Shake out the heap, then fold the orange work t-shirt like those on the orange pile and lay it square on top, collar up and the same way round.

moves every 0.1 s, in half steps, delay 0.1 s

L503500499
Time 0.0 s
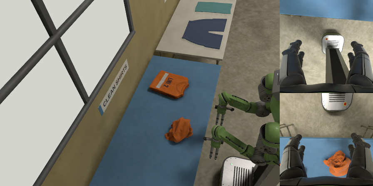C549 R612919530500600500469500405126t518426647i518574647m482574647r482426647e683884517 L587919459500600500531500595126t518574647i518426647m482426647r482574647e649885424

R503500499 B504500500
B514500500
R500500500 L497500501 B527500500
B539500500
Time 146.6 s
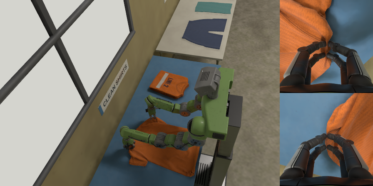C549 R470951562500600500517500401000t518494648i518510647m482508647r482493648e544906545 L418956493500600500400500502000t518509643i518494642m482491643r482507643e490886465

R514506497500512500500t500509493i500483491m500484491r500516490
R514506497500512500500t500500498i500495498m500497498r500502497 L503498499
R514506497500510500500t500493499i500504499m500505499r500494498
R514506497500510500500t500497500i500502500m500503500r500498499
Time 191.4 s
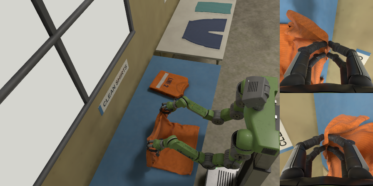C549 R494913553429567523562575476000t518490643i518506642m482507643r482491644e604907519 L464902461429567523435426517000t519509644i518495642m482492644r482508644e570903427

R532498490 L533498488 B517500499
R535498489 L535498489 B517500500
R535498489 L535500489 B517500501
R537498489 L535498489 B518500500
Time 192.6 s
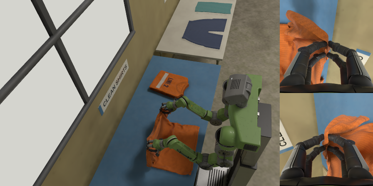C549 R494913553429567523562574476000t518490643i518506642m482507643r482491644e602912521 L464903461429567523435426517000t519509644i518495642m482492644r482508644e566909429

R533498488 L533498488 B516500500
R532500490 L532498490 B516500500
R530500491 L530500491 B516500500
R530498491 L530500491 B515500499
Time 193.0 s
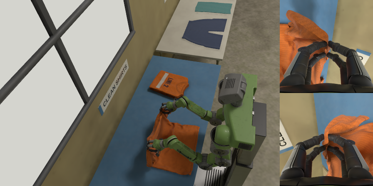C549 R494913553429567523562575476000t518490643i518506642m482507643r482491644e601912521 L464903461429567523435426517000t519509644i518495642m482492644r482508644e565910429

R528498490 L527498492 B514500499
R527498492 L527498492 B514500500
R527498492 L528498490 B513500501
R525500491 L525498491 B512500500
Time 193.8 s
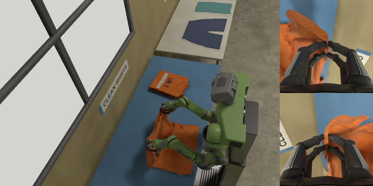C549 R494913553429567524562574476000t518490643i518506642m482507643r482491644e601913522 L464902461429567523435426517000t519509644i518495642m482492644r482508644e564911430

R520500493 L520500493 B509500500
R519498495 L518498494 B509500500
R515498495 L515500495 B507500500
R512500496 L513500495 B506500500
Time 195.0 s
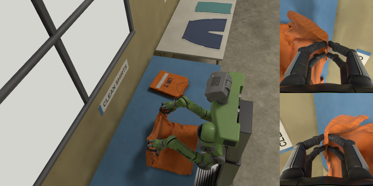C549 R494913553429567523562574476000t518490643i518506642m482507643r482491644e601912522 L464902462430567523435426518000t519509644i518495642m482492644r482508644e564911430

hold
hold
hold
hold
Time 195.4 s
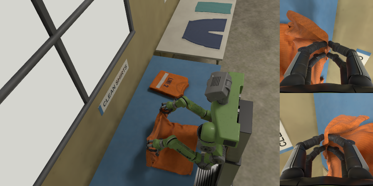C549 R494913553429567523562574476000t518490643i518506642m482507643r482491644e601912522 L464902462430567523435426518000t519509644i518495642m482492644r482508644e564911430

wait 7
R488508504498500499500 L485512505501500498500
R473516508499500497500 L468526509
R465520511497502497500 L460534512500498496500
R466522510497502497500 L460534512
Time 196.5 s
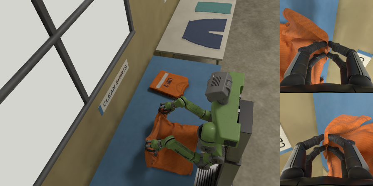C549 R489916555431568523563573474000t518490643i518506642m482507643r482491644e596913524 L459907463431568523434427517000t519509644i518495642m482492644r482508644e560911431

R466520510497500497500 L462532513499498497500
R468518510499500497500 L465532511500498496500
R470518509499502497500 L466532510
R470520509497502497500 L464530509501498498500
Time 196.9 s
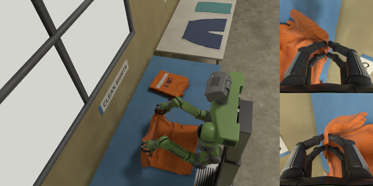C549 R482920557432570522565571473000t518490643i518506642m482507643r482491644e589913526 L450915466433571522431429516000t519509644i518495642m482491644r482507644e554912433

R468520510 L463530511502498496500
R468520510499500497500 L463530511
R468524510497500497500 L463534511500500496500
R469526511497502497500 L465534511500498496500
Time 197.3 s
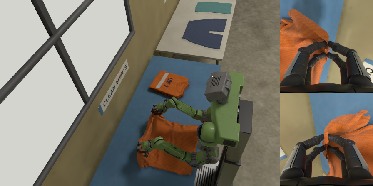C549 R474926559434572521567569471000t518490643i518506642m482507643r482491644e583913527 L441922468435572522429431516000t519509644i518495642m482491644r482507644e548912435

R469528511497502497500 L467536512500498496500
R470528509498502495500 L465534511500498496500
R469528511498502495500 L465534511498500495500
R468528510498500495500 L465534511500500496500
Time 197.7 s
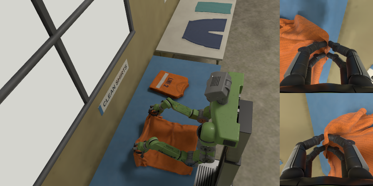C549 R467932562438575521569566469000t518490643i518506642m482507643r482491644e576913529 L433930471437575520426434515000t519509644i518495642m482491644r482507644e541911437

R468528510495500496500 L465536511500498494500
R468528510497502497500 L465536511500498494500
R469528511498502495500 L465536511500498496500
R473528508498502495500 L468534510500498496500
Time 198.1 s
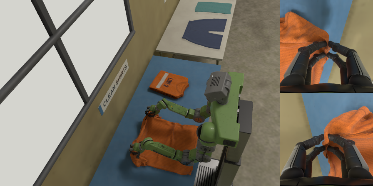C549 R460939564441578519571562467000t518490643i518506642m482507643r482491644e568911532 L425939474441578520423438514000t519509644i518495642m482491644r482507644e534910439

R482528506497502497500 L482530508498500495500
R495526502497500497500i500464474 L495526502498500495500
R502524501498500495500 L501526498500498496500
R503526499498500495500t500527483 L503524499500498496500
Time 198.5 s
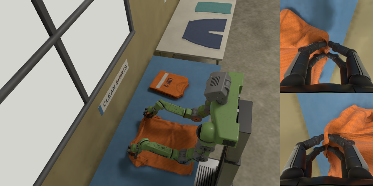C549 R457945565444581518573559465000t518490644i518505642m482507643r482491644e565911533 L422945475444581518420441514000t519509644i518495642m482491644r482507644e530909441

R501526498498500495500 L503526499498500495500
R500526500498502495500 L500528500498500495500
R500526500498502495500 L499528502500500496500
R500528500498500495500 L500526500500500496500
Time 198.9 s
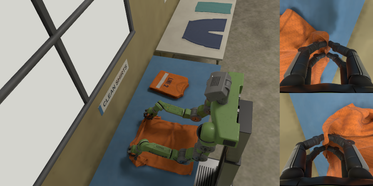C549 R457952565447583517575555463000t518490644i518505642m482507643r482491644e564910533 L422951475447583518418444515000t519509644i518495642m482491644r482507644e529909441

R500526500 L503526499498498495500
R500524500499500497500 L500522500500498496500
R503514499499500497500 L500514500
hold
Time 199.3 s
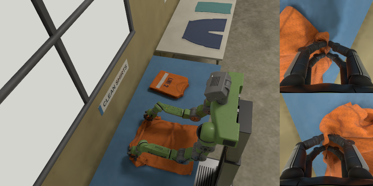C549 R457957565449585516576553463000t518490644i518505642m482507643r482491644e563910533 L422956475449585517416447514000t519509644i518495642m482491644r482507644e527908441

L503500499498500499500
hold
hold
hold
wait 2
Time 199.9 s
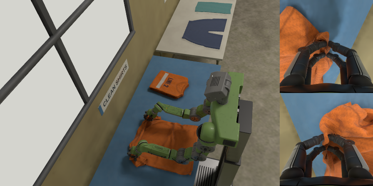C549 R457957565449585516576553463000t518490644i518505642m482507643r482491644e563910533 L422957475450585516416447515000t519509644i518495642m482491644r482507644e527908442

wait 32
R500498500 L502496501
R493488501 L495486502502500501500
R485476505 L488476504501500503500
R482468508501500503500 L485470505501500503500
R482470506 L487470505501500503500
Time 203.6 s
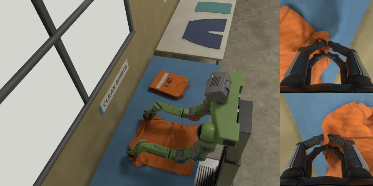C549 R454952566449584517576554463000t518490644i518505642m482507643r482491644e560909534 L419953476449584517417446514000t519509644i518495642m482491644r482507644e525907442

R482472506501500503500 L488470504500500504500
R482472506500500504500 L485470505
R477480508 L480480507501500503500
R470490509 L473490508
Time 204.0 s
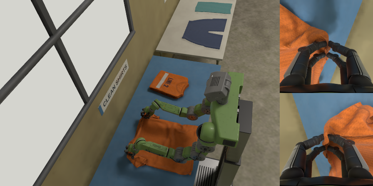C549 R449948568447583517575555463000t518490644i518505642m482507643r482491644e556907535 L416947477447583517418444514000t519509644i518495642m482491644r482507644e522905443

R468496510500502500500 L470498509
R468498510 L469496511
R468494510 L470496509502498501500
R469494511 L472494510
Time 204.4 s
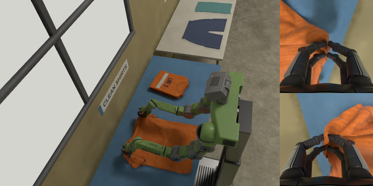C549 R441947570447583517574555462000t518490644i518505642m482507643r482491644e549903538 L409947479447583517418444513000t519509644i518495642m482491644r482507644e516902445

R472496510499502502500 L472494510
R473496508 L475498509501500498500
R485508505499500497500 L488508504499500497500
R502520501498500495500 L501518498498500495500
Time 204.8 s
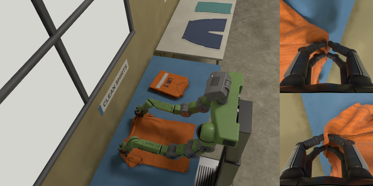C549 R436948572448584517574554461000t518490644i518505642m482507643r482491644e543899539 L403948481447583517417445513000t519509644i518495642m482491644r482507644e510897447

R510524498498500495500 L510526498498500495500
R510524496500500496500 L510524498500500496500
R510524496500500496500 L512526496498500495500
R510524498498500495500 L510524496498500495500
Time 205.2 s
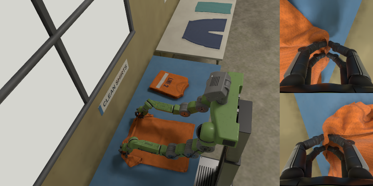C549 R437953571451586516576551461000t518490644i518505642m482507643r482491644e543899539 L405954480451586516415449513000t519509644i518495642m482491644r482507644e510897447

R512522496497500492500 L510522496499500493500
R514520497498500490500 L512518496498500490500
R515518495498500490500 L512514496498500490500
R515516495497500492500 L515516495497500492500
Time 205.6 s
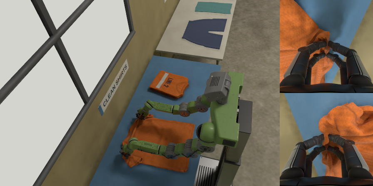C549 R440958571457589514579545460000t518490644i518505642m482507643r482492644e542898540 L407958480457589515412455514000t519509644i518495642m482491644r482507644e508896447

R515514495497500492500 L516516493497500492500
R515514495497500492500 L517516496497500492500
R510508498498500495500 L510508498498500495500
R505502498
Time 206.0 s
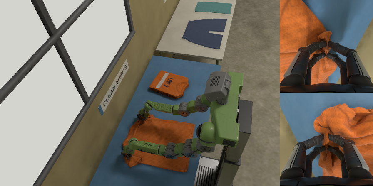C549 R442962570461591512582541459000t518490644i518505642m482508643r482492644e541898540 L410962479461591513410459515000t519509644i518495642m482491644r482507644e508896448

hold
hold
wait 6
R500498500
R492498503 L493498501
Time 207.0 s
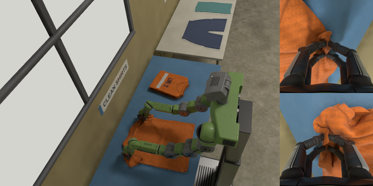C549 R442962570461591512582540459000t518490644i518505642m482508643r482492644e541898540 L409962479461591513410460515000t519509644i518495642m482491644r482507644e507896448

R484496507501500503500 L484498507501500503500
R478496506 L479496509
R480498507501500503500 L480496507501500503500
R480496507 L478494506500500504500
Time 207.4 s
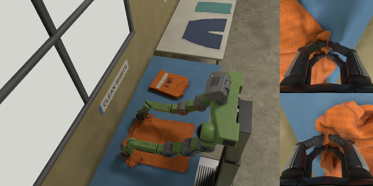C549 R438961571460591513581542459000t518490644i518505642m482508643r482492644e537894541 L405961481460591513410458515000t519509644i518495642m482491644r482507644e503892449

R482496506501500503500i500465474m500463473r500538472 L481496505i500535474m500539471r500462471
R490496504501500503500t500519490i500475484m500473483r500528482 L490496504501500503500t500481490i500525485m500529482r500472482
R497496501501500503500t500501499i500497498m500495497r500506497 Lt500499498i500502498m500506496r500495496
Rt500489503i500515504m500513503r500488503 Lt500512502i500485504m500488502r500514502
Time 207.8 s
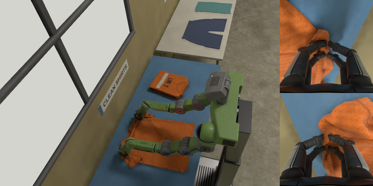C549 R435961573459590513580543459000t518490644i518505642m482508643r482491644e534892542 L402961482458590514411457515000t519510644i518495642m482491644r482507644e501889450

Rt500486503i500519504m500516503r500484503 Lt500514503i500481505m500485503r500517503
Rt500487503i500521505m500518504r500483503 Lt500513503i500480505m500483503r500519503
Rt500495501i500509502m500509502r500492501 Lt500505501i500491501m500492501r500508501
Rm500502500r500498500 Lm500498500r500502500
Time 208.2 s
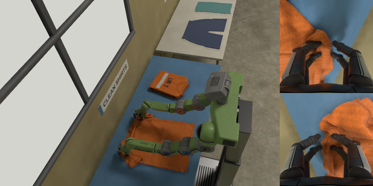C549 R435961572458590514580543459032t518476647i518524647m482524647r482476647e534892542 L402961481458590514411456515031t519524647i518476647m482476647r482525646e501889450

Rt500499500m500500499r500500499 Lt499500500i500499500m500499500r500499500
R504488500t500499500r500500499 L504488500t500501500
R504478500t500498500i500501500m500502500r500498500 L505478498t500502500i500498500m500498500r500501500
R503474499 L503474499
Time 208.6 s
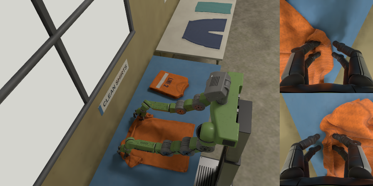C549 R435959573458590514580543459033t518475647i518524647m482524646r482476646e535893542 L402959481458590514411457515033t519525647i518476647m482476646r482524646e501890450

R503474499t500498500i500503500m500502501r500497501 L503474499t500502500i500498500m500498500r500503500
R503476499m500502500 L503474499i500498500
R503476499t500498499m500502500r500498500 L503474499t500502500i500497500m500497500r500503500
R503474499t500498500i500502500m500502500 L503474499m500498500
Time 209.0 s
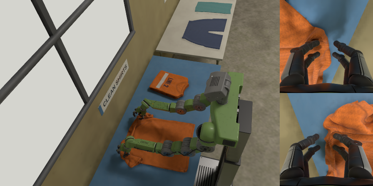C549 R435954572458590514580544459037t518473647i518527647m482526647r482473647e535893542 L402954481458590514411456515037t519527647i518474646m482473647r482527646e502890450

R506474500t500498500m500502500r500498500 L506474496t500502500i500498500m500498500r500502500
R524462505500500496500i500502499m500502500 L516462483500498496500
R544450514498502490500t500498500i500502499m500502500r500498500 L529450467497498492500t500502500i500498500m500498500r500502500
R556442517498502490500 L537442457496498490500
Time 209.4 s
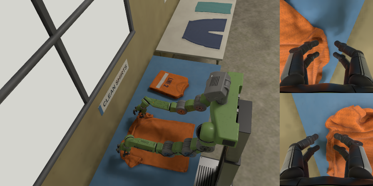C549 R439947574461591513581541459041t518471647i518528646m482529647r482472647e538894542 L405947478460591512410459514041t519529647i518472646m482472647r482529646e504892448

R558444517498502488500t500498500i500502500m500502500r500498500 L540444456496498490500t500502500i500498500m500498500r500502500
R558444517496502488500 L539444458494498489500
R555444518496502488500t500499500i500502500m500502500r500498500 L536444459494498489500t500502500i500498500m500498500r500502500
R554446520496502488500t500499500 L535444458496498488500t500501500
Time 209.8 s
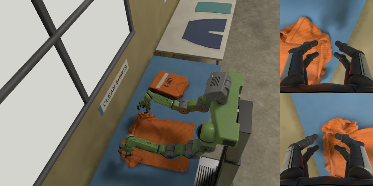C549 R451935578468594512584534457045t518469647i518530646m482530647r482470647e542894544 L413935469467594509407466514045t519531647i518470646m482470647r482530646e507892445

R555444518496502488500t500498500i500502500m500502500r500498500 L535444456496498488500t500501500i500498500m500498500r500502500
R555444518499502487500 L535444456494498489500t500501500r500501500
R556444517499502487500t500498500i500502500m500502500r500498500 L537444457494498489500t500502500i500498500m500498500r500502500
R555444518496502488500 L537444457495498487500
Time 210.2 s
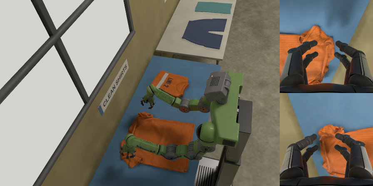C549 R463923581476596511585526455048t518468647i518532646m482532647r482468647e544891546 L420923460474596505405473514048t519532647i518468646m482468647r482532646e508890442

R553448518496502488500 L536448461496498488500r500501500
R535468510 L523468475497500492500
L508488490
R502498501
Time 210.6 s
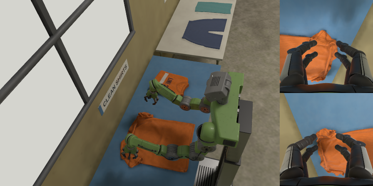C549 R470916584481598510586521454050t518467647i518533646m482533647r482467647e545888547 L425916454479598503403479514050t519533647i518467646m482467647r482533646e508886440

hold
hold
hold
L505496498
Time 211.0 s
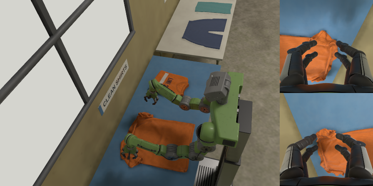C549 R470916584482598510586521454050t518467647i518533646m482533647r482467647e545887547 L425916454480598503403479514050t519533647i518467646m482467647r482533646e508886440

R504498500 L506496496
R504498500
hold
hold
B500501499
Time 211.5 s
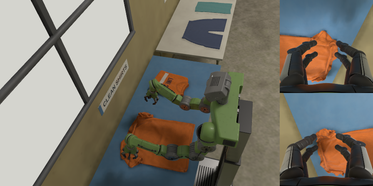C549 R470916584481598510586521454050t518467647i518533646m482533647r482467647e545887547 L425916454479598503403479514050t519533647i518467646m482467647r482533646e508886440

B501506490
B502515473
B503525455
B504531443
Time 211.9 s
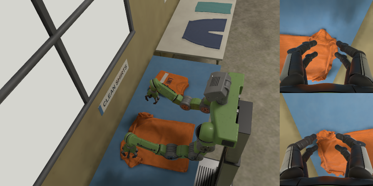C549 R475916587482598510584521450050t518467647i518533646m482533647r482467647e548887546 L423916460479598504404479519050t519533647i518467646m482467647r482533646e503886441

B505533439
B505532443
B504526454
L503498503 B502516471
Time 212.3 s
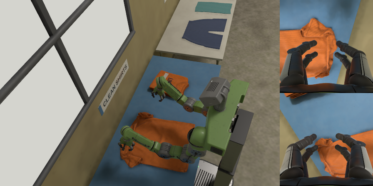C549 R489916593484598514574521436050t518467647i518533646m482533647r482467647e555887541 L416916476481598508409479535050t519533647i518467646m482467647r482533646e493886445

B501506488
hold
hold
hold
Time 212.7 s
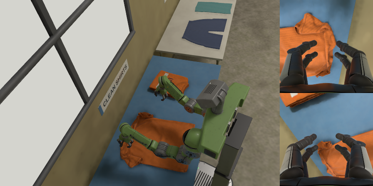C549 R492916595485598514572521433050t518467647i518533646m482533647r482467647e556888540 L416916481481598508410479538050t519533647i518467646m482467647r482533646e492886446

hold
hold
hold
hold
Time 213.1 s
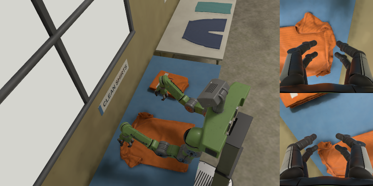C549 R492916595485598514572521433050t518467647i518533646m482533647r482467647e555887540 L416916481481598508410479538050t519533647i518467646m482467647r482533646e492886446

hold
R518510466498510499500t500499500i500501500m500501500r500499500 L503508514506486500500t500501500i500499500m500499500r500501500
R533520431496520498500t500497500i500503500m500503500r500497500 L501518529514472502500t500503500i500497500m500497500r500503500
R537524416496526500500t500493500i500507500m500507500r500493500 L499522534516466502500t500507500i500493500m500493500r500507500
